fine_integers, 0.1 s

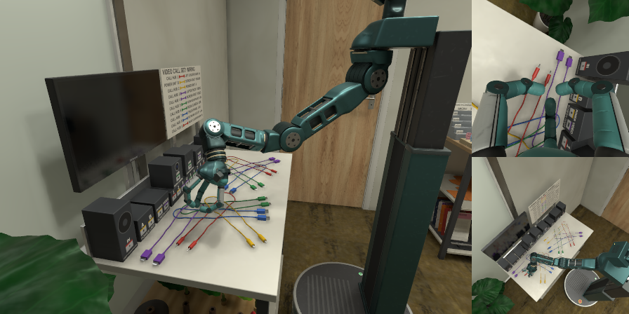R 576 393 117, 36 45 -81, 93 -22 29, 20, tips 0 -19 136, 16 9 136, -16 9 137. Base. Camera 298 1028 535, 22 -91 -35, -97 -23 -1
57606,39321,11667,-21908,-18841,-9075,2040,0,-1865,13626,1602,925,13638,-1590,918,13661,0,0,0

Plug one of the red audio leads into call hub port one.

57611,39331,9653,-21908,-18844,-9068,2060,0,-1883,13640,1632,927,13655,-1621,920,13677,0,0,0
